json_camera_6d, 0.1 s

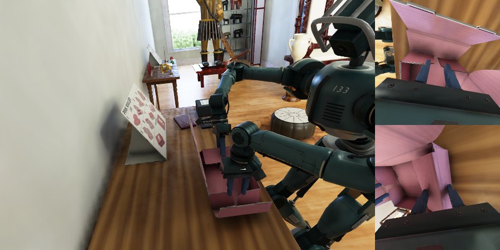R 142 111 893, 8 99 7, -7 -7 100, 47. L 157 210 683, 0 89 47, -99 5 -10, 35. Base. Camera 1379, -8 -88 -47
{"right": {"position": [0.142, 0.111, 0.893], "rotation": [-0.994, 0.085, -0.065, -0.070, -0.068, 0.995], "gripper": 0.047}, "left": {"position": [0.157, 0.210, 0.683], "rotation": [0.106, 0.463, -0.880, -0.994, 0.045, -0.096], "gripper": 0.035}, "base": [0.000, 0.000, 0.000]}

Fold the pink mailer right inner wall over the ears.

{"right": {"position": [0.142, 0.127, 0.900], "rotation": [-0.993, -0.015, -0.114, -0.101, -0.349, 0.932], "gripper": 0.040}, "left": {"position": [0.158, 0.215, 0.685], "rotation": [0.099, 0.460, -0.882, -0.995, 0.048, -0.087], "gripper": 0.035}, "base": [0.000, 0.000, 0.000]}
